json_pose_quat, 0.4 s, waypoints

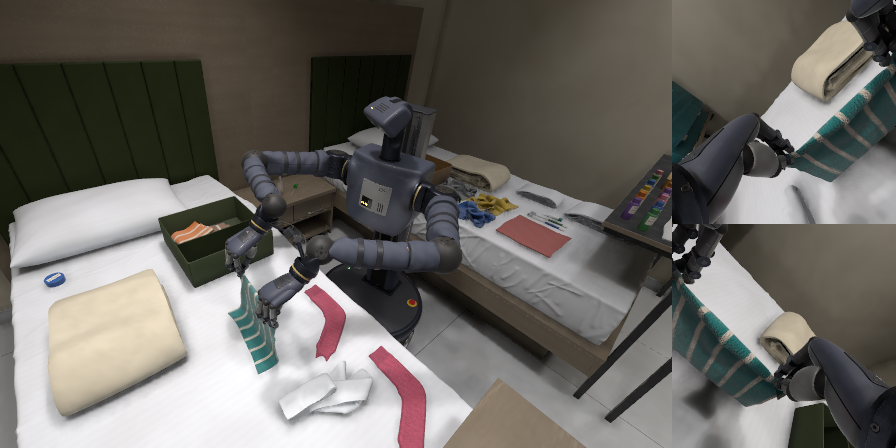R 639 -140 770, 12 -11 -99, 98 -11 14, 0, tips 16 41 125, 22 53 127, 2 50 126, -13 47 122, -28 49 109. L 701 60 777, 17 2 -98, -88 44 -14, 0, tips 16 -41 125, 23 -55 127, 5 -53 125, -13 -47 121, -28 -49 109. Base. Camera 1055 478 1437, -68 -47 -56, -60 79 7
{"right": {"position": [0.639, -0.140, 0.770], "rotation": [0.084, 0.746, 0.660, 0.009], "gripper": 0.000, "thumb": [0.016, 0.041, 0.125], "index": [0.022, 0.053, 0.127], "middle": [0.002, 0.050, 0.126], "ring": [-0.013, 0.047, 0.122], "little": [-0.028, 0.049, 0.109]}, "left": {"position": [0.701, 0.060, 0.777], "rotation": [0.079, -0.526, 0.846, -0.036], "gripper": 0.000, "thumb": [0.016, -0.041, 0.125], "index": [0.023, -0.055, 0.127], "middle": [0.005, -0.053, 0.125], "ring": [-0.013, -0.047, 0.121], "little": [-0.028, -0.049, 0.109]}, "base": [0.000, 0.000, 0.000]}

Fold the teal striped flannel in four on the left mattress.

{"right": {"position": [0.607, -0.132, 0.740], "rotation": [0.065, 0.745, 0.664, -0.012], "thumb": [0.021, 0.083, 0.100], "index": [0.018, 0.026, 0.112], "middle": [0.005, 0.039, 0.119], "little": [-0.028, 0.048, 0.109]}, "left": {"position": [0.670, 0.072, 0.746], "rotation": [0.066, -0.527, 0.847, -0.011], "thumb": [0.021, -0.082, 0.100], "index": [0.018, -0.027, 0.114], "middle": [0.005, -0.043, 0.120], "ring": [-0.012, -0.047, 0.121]}}
